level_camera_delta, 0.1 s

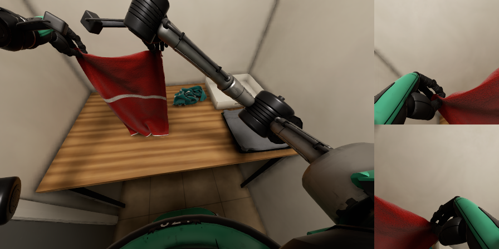R -111 158 453, -8 87 49, -13 -50 86, 0, tips 16 47 121, 22 59 126, 3 56 125, -13 51 121, -28 53 109. L -343 157 421, -9 87 49, 14 50 -86, 0, tips 17 -48 121, 29 -58 126, 3 -57 125, -13 -52 121, -27 -54 109. Base. Head -9 46. Camera 561, 0 77 64, 100 0 0

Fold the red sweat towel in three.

R500500500500500500500t505531481i497475489m502490495r500500500l500500500 L500500500t504470481i490521490m501510495r500500500l500500500 B500500500
